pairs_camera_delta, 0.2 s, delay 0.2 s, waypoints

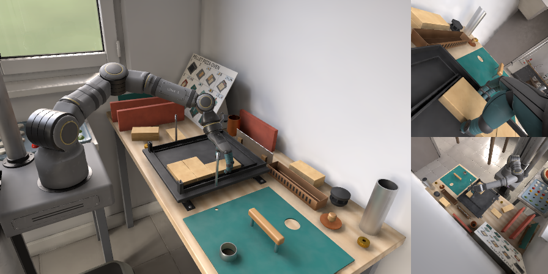R 60 95 961, -1 89 46, 49 41 -77, 55, tips 13 5 105, 18 72 105, 3 72 105. Base. Camera 601, 4 -88 -48

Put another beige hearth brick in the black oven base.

position x=+0 y=-19 z=-9 rotation rx=-0.7 ry=-0.2 rz=+0.2 grip=+5 thumb thumb_x=+0 thumb_y=-2 thumb_z=+0 index index_x=+0 index_y=+4 index_z=+0 middle middle_x=+0 middle_y=+3 middle_z=+0 | base forward=+0 left=+0 turn_left=+0.0
